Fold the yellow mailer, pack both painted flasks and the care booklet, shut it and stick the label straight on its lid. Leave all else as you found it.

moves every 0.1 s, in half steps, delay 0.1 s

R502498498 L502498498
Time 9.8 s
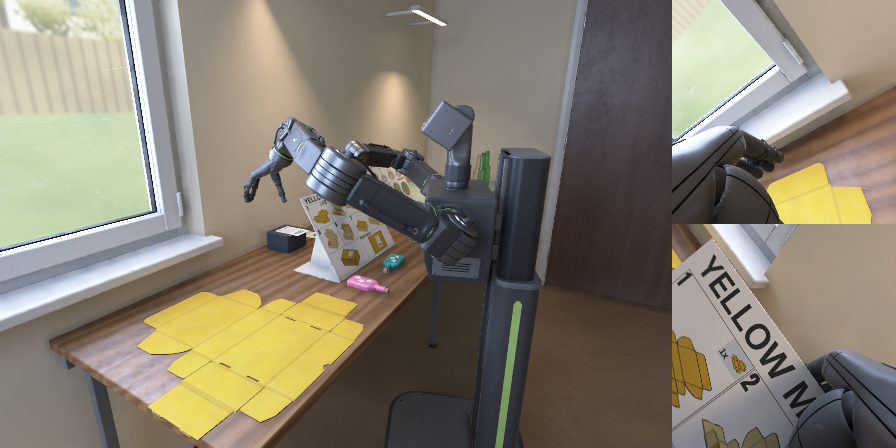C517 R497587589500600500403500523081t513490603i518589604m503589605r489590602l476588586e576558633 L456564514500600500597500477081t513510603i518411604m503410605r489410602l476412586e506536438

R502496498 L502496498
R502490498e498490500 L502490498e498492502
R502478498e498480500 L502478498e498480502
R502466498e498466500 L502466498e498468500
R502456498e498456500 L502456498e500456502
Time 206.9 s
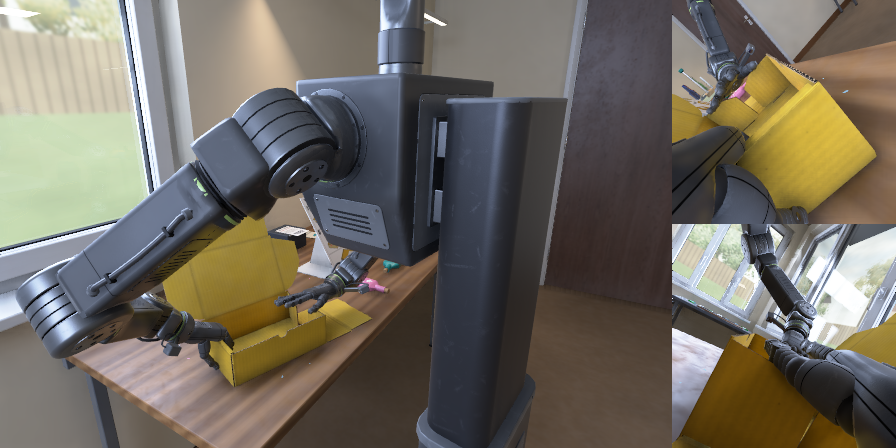C517 R485633465467577445429441461040t558574573i529622579m505632582r481624578l458606565e559557505 L440637432512599511424516437007t514472604i518453604m503452604r489445602l477451592e428559353

Rl500500498
Rl500500498 Li500501500
Rl500500498
Rl500501497
Rl500501497 Lt500491497
R506492503504504498500l500501497 Lt501481493i499506497m500503499r500501500l500501500
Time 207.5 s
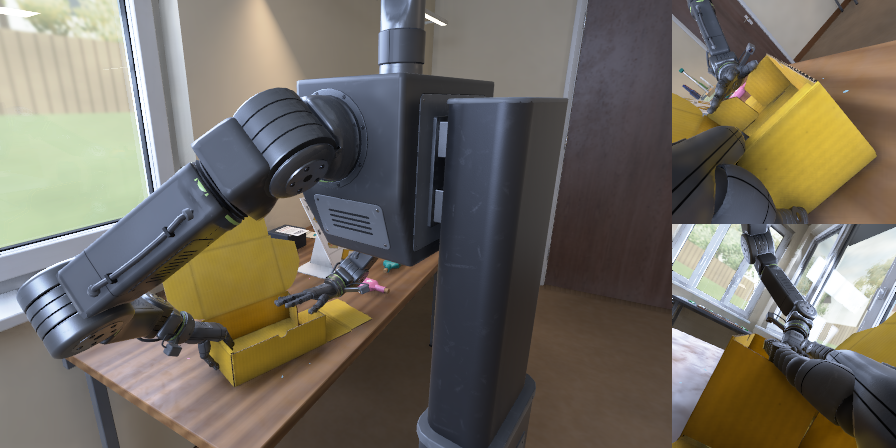C517 R485633465467577445429441461041t558573573i529622579m505632582r481624578l458606565e559557505 L440637432512599511424516436007t514472604i518453605m503452604r489445602l477451592e428559353

R517478510509508495500t501498501l499501497 L497518494t503470485i499513494m500506497r501503499l500502499
R530464522517514492500l499501497 Lt504465480i499516492m500508496r501504499
R544454535523520489500l500499499 L498516496t504466481
R553452544528524487500l501498502 L500514496m501507497r500502500
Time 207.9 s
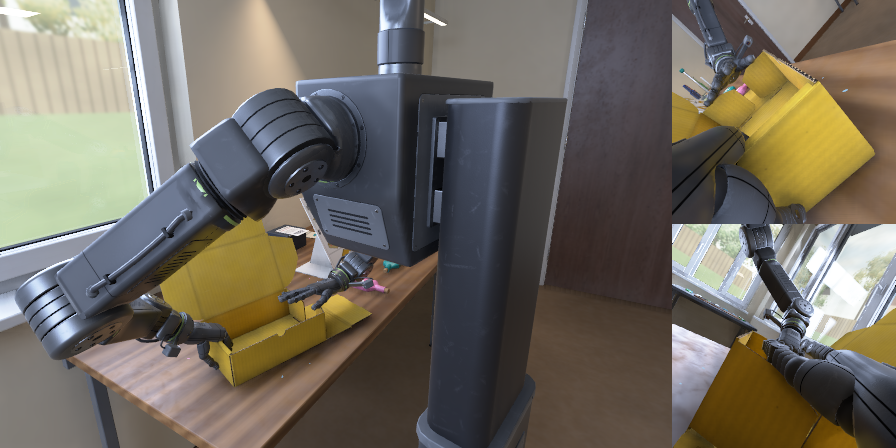C517 R488630467466581452425446461042t559572573i529622579m505632582r481624578l458606565e564554507 L440637431512599511424516436004t514469603i517453604m503453604r490448601l477451591e428559353

R560454551530526485500t499501500l501498503 Lr500502500
R566464552526528483500t499502499
R574476555522532482500 Lr500502500
R580486554520534480500
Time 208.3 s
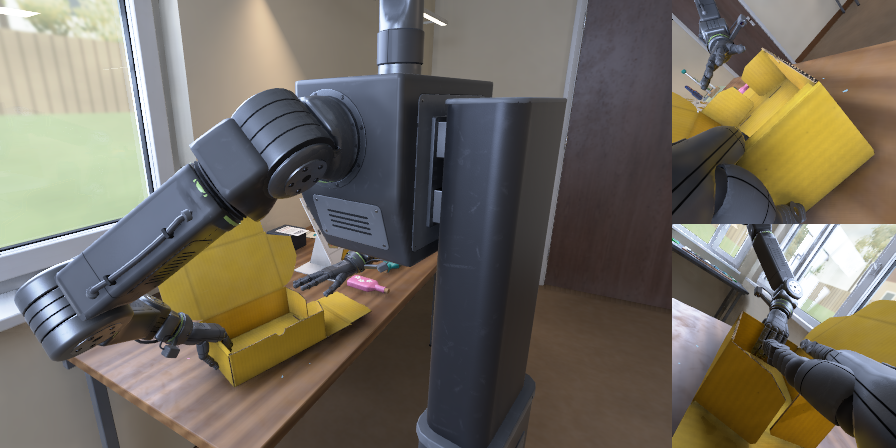C517 R500623477469591473414461468041t558573573i529622579m505632582r481624578l459602571e584540509 L440637431513599511425517436004t514469603i517453604m504452604r490450601l477451591e428559353

R584492556518534480500
R579494551518530480500 Lr500502499
R571494547516528482500
R562494539514524484500
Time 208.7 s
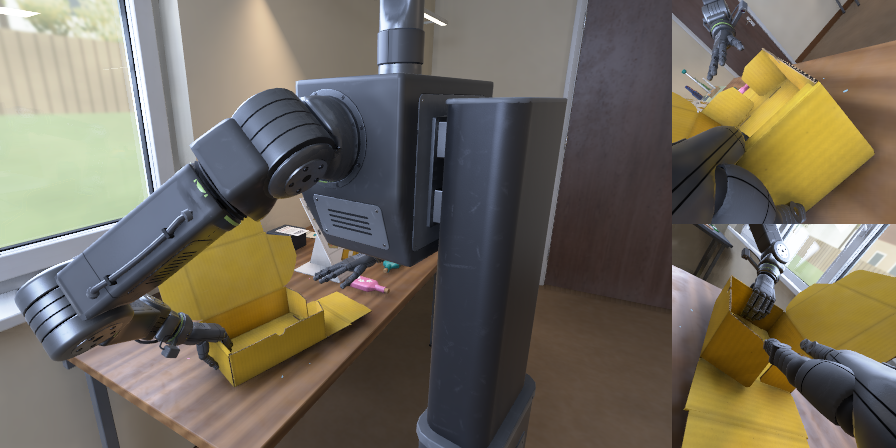C517 R513622487476596488405474482041t558574573i529622579m505632582r481624578l459602571e597533505 L440637431513599511425517436004t514469604i517453604m504452604r490451601l477451591e428559353

R545496527509518489500
hold
hold
hold
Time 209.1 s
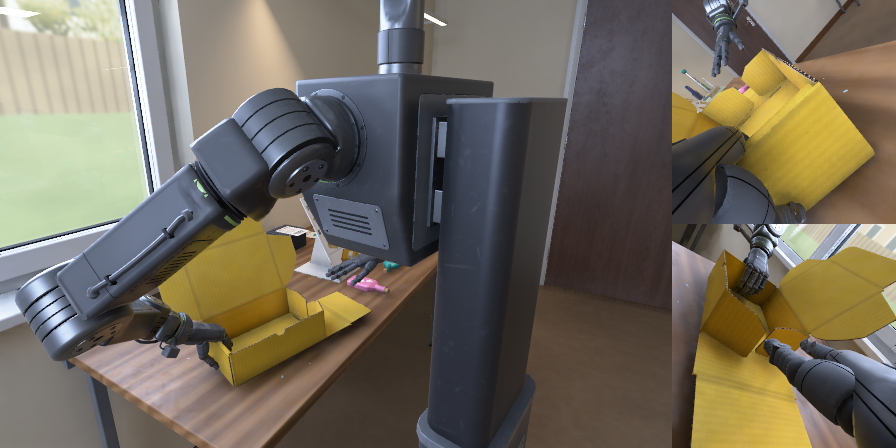C517 R519621490480598494403479488041t558574573i529622579m505632582r481624578l459602571e603531502 L440637431513599511425517436004t514469604i517453604m504452604r490451601l477451591e428559353

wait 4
R500500500
hold
hold
Rt500499501i499500500l499502497
R498500500t504485510i497494508m500496505r500499502
Rt497457526i493484516m499486514r503492509l502500501
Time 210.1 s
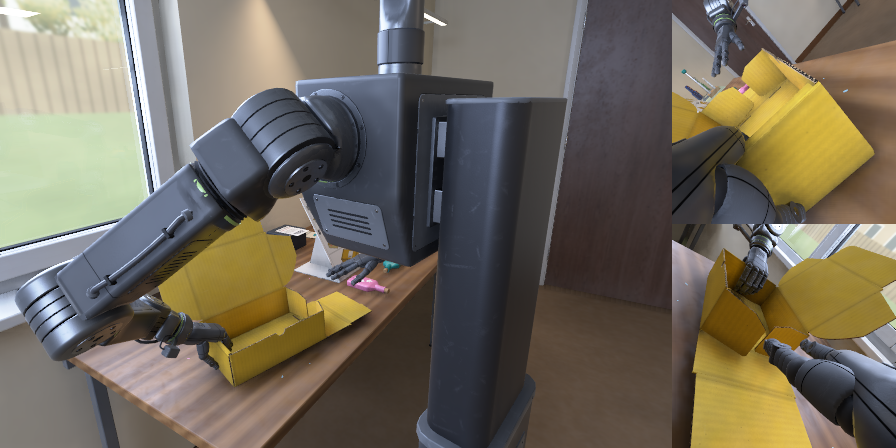C517 R519621491479598494403479488041t558573573i528621580m505631582r481624578l459603571e603531501 L440637431513599511425517436004t514469604i517453604m504452604r490451601l477451591e428559353

Rt473433531i491477519m499471520r505485515l508495507
Rt455436521i493478515m499469516r507474518l513490512
Rt460458508i496482510m499476510r506475513l513489511
Rt477476498m500485504l509493506
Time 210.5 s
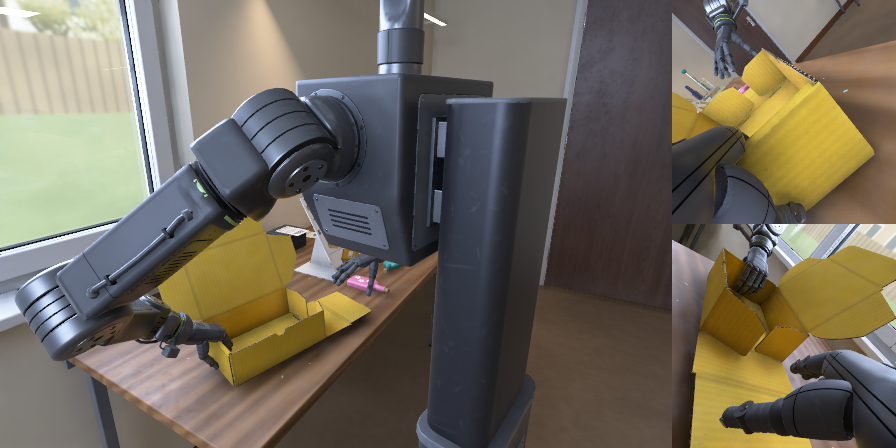C517 R519621491479598494403479488080t529506606i519596601m504600603r487602599l469596579e603531502 L440637431513599511425517436004t514469604i517453604m504452604r490451601l477451591e428559353

Rt491489497m500492501l505496503
Rt495494498l503496502
R494504485502496496500t497501500i500499500r500495500l502496503
R483510456505490489500t498509502i500496501m500498500r500496500
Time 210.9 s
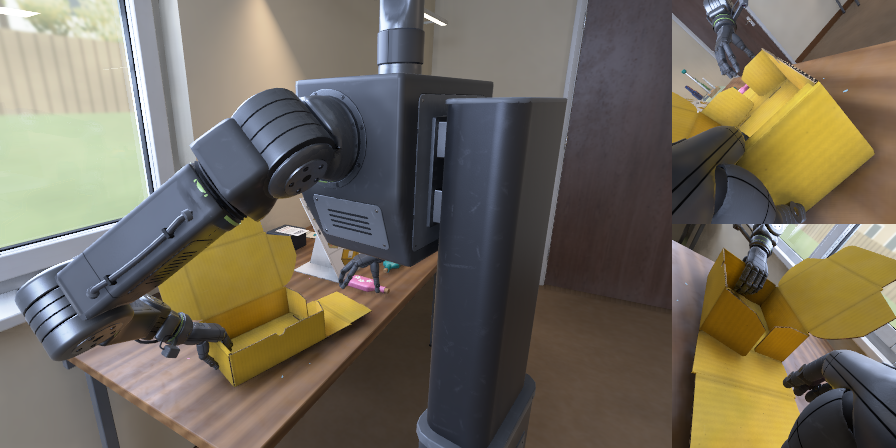C517 R519621491480598494403479488081t514490603i518587605m503589605r490590602l476587586e603532502 L440637431513599511425517436004t514469604i517453604m504452604r490451601l477451591e428559353

R470516428508484481500t499503501i500499500r500499500
R462518411511482475500m500497500r500499500
R454518408509482475500
R443514419507486479500i500504499m500498500r500499500
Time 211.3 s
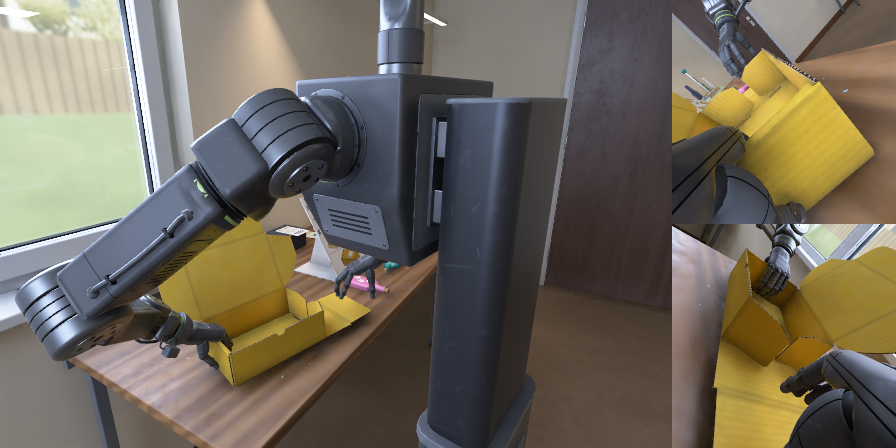C517 R515624479491600497403490479078t512494605i518582606m503587605r490586602l477585587e597539503 L440637431513599511425517436004t514469604i517453604m504452604r490451601l477451591e428559353

R431510432506492483500
R420508444503496490500
R419506450
R423504451
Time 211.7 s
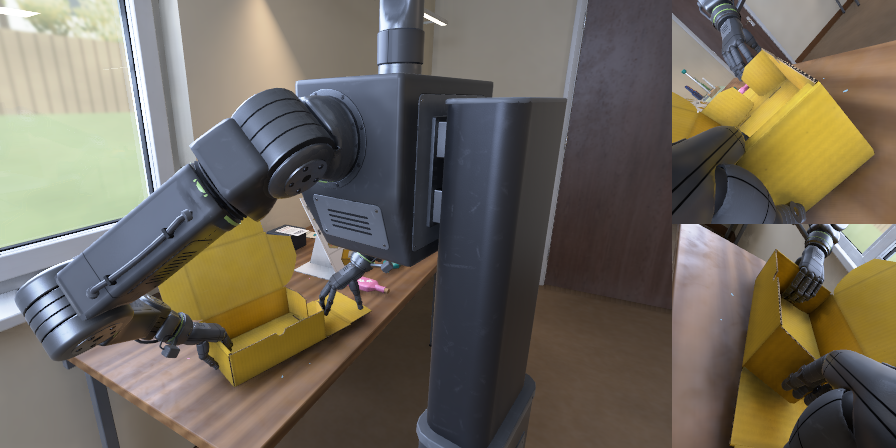C517 R504626468500600500403500474079t512494604i518585606m503585605r490586602l477585587e586552502 L440637431513599511425517436004t514469604i517453604m504452604r490451601l477451591e428559353

R438502446
R454500442
R474500449
R488500466i500501499
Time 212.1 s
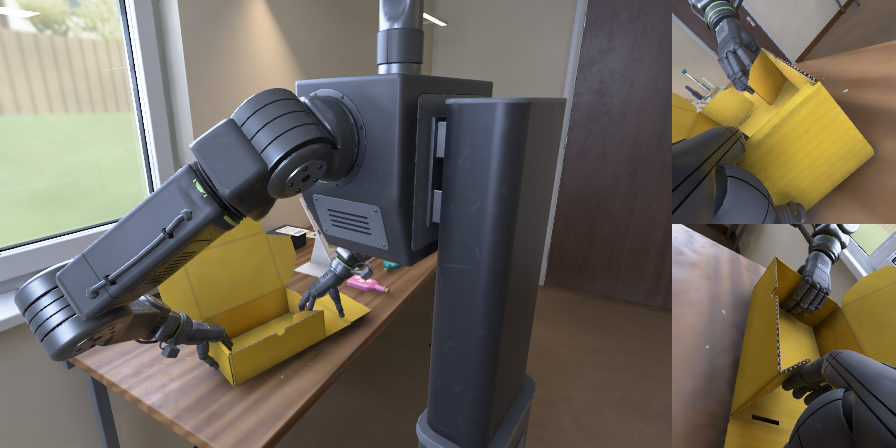C517 R495627461500600500403500474079t512494604i518585606m503585605r490586602l477585587e580560499 L440637431513599511425517436004t514469603i517453604m504452604r490451601l477451591e428559353

R506500501
R527498543i500502499
R556496573
R584494578498502500500i501504498
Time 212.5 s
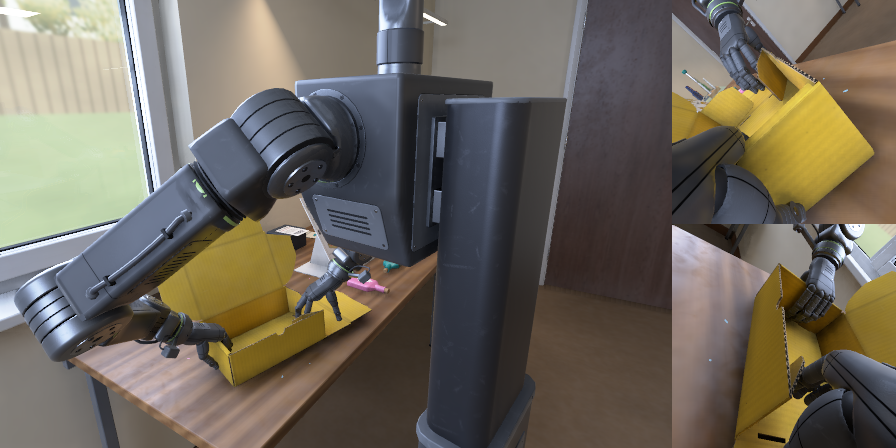C517 R495627461500600500403500474078t512494604i517583606m503585605r490586602l477585587e582557500 L439637431513599512425517436004t514469603i517453604m504452604r490451601l477451591e428559353

R600494576496510500500i501503499
R606496579490524497500i500503499
R601498584484536496500
R593502587480542496500
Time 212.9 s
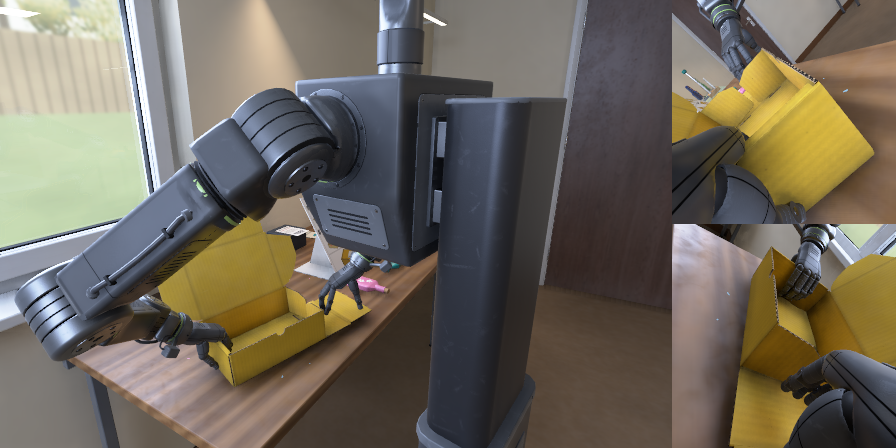C517 R512626474500600497402500482078t512493604i518583606m503585605r490586602l477585587e596542502 L440637431513599511425517436004t514469603i517453604m504452604r490451601l477451591e428559353

R582506588478544497500
R576506587478544497500
R569516581478544497500
R561534567478544499500
